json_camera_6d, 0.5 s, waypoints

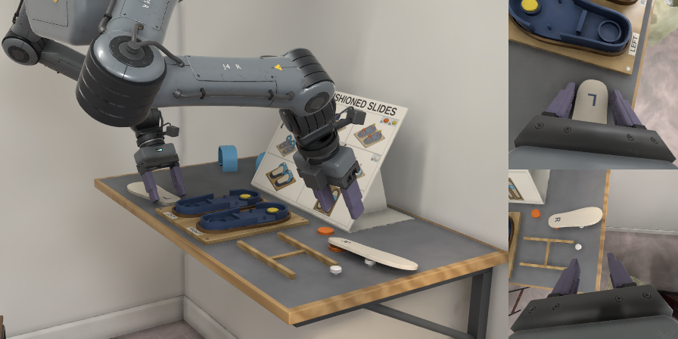R 150 62 1273, 34 74 58, 73 18 -66, 52. L -212 61 1818, 32 93 -18, -79 16 -60, 66. Base. Camera 1361, 1 -96 -26
{"right": {"position": [0.150, 0.062, 1.273], "rotation": [0.597, -0.642, 0.481, 0.729, 0.183, -0.660], "gripper": 0.052}, "left": {"position": [-0.212, 0.061, 1.818], "rotation": [0.525, -0.334, -0.782, -0.787, 0.159, -0.596], "gripper": 0.066}, "base": [0.000, 0.000, 0.000]}

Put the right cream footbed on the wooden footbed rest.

{"right": {"position": [0.150, 0.062, 1.273], "rotation": [0.592, -0.644, 0.484, 0.734, 0.183, -0.655], "gripper": 0.052}, "left": {"position": [-0.182, 0.019, 1.784], "rotation": [0.526, -0.334, -0.782, -0.787, 0.159, -0.597], "gripper": 0.076}, "base": [0.000, 0.000, 0.000]}
